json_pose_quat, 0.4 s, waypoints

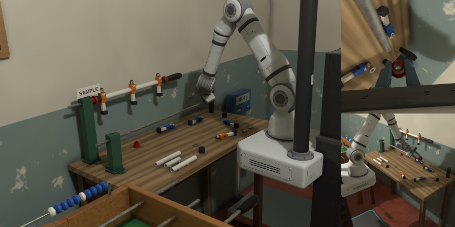R 607 -139 159, 56 -57 -60, 71 -5 71, 23. Base. Camera -644 1293 692, 69 -65 -30, -70 -71 -5
{"arm": {"position": [0.607, -0.139, 0.159], "rotation": [0.443, 0.722, 0.528, 0.062], "gripper": 0.023}, "base": [0.000, 0.000, 0.000]}

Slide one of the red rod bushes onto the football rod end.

{"arm": {"position": [0.599, -0.130, 0.160], "rotation": [0.472, 0.688, 0.550, 0.047], "gripper": 0.017}}
